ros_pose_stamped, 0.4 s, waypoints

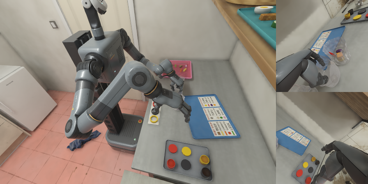R 500 -362 364, 1 1 -100, 100 8 1, 96, tips 17 -13 122, 29 106 123, 6 107 125, -18 107 121. L 530 61 80, 0 1 -100, -94 34 0, 19, tips 16 -22 123, 26 -71 125, 6 -44 71, -13 -40 64. Base. Camera 503 -676 780, -27 67 -69, 96 25 -13
right_pose: {position: {x: 0.5004, y: -0.3621, z: 0.3641}, orientation: {x: 0.677, y: 0.736, z: 0.005, w: 0.002}}
right_gripper: {position: 0.0960}
right_thumb: {thumb_x: 0.0169, thumb_y: -0.0128, thumb_z: 0.1219}
right_index: {index_x: 0.0291, index_y: 0.1060, index_z: 0.1235}
right_middle: {middle_x: 0.0056, middle_y: 0.1070, middle_z: 0.1246}
right_ring: {ring_x: -0.0180, ring_y: 0.1068, ring_z: 0.1211}
left_pose: {position: {x: 0.5296, y: 0.0614, z: 0.0796}, orientation: {x: -0.575, y: 0.818, z: 0.003, w: 0.001}}
left_gripper: {position: 0.0186}
left_thumb: {thumb_x: 0.0163, thumb_y: -0.0225, thumb_z: 0.1232}
left_index: {index_x: 0.0257, index_y: -0.0710, index_z: 0.1251}
left_middle: {middle_x: 0.0056, middle_y: -0.0442, middle_z: 0.0713}
left_ring: {ring_x: -0.0132, ring_y: -0.0403, ring_z: 0.0637}
base: {forward: 0.0000, left: 0.0000, turn_left: 0.000}

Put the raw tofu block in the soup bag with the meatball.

right_pose: {position: {x: 0.5003, y: -0.3619, z: 0.3642}, orientation: {x: 0.677, y: 0.736, z: 0.005, w: 0.002}}
right_thumb: {thumb_x: 0.0168, thumb_y: -0.0127, thumb_z: 0.1219}
left_pose: {position: {x: 0.5293, y: 0.0625, z: 0.1048}, orientation: {x: -0.575, y: 0.818, z: 0.003, w: 0.001}}
left_gripper: {position: 0.0195}
left_thumb: {thumb_x: 0.0171, thumb_y: -0.0215, thumb_z: 0.1233}
left_index: {index_x: 0.0253, index_y: -0.0712, index_z: 0.1251}
left_middle: {middle_x: 0.0056, middle_y: -0.0439, middle_z: 0.0746}
left_ring: {ring_x: -0.0133, ring_y: -0.0398, ring_z: 0.0659}
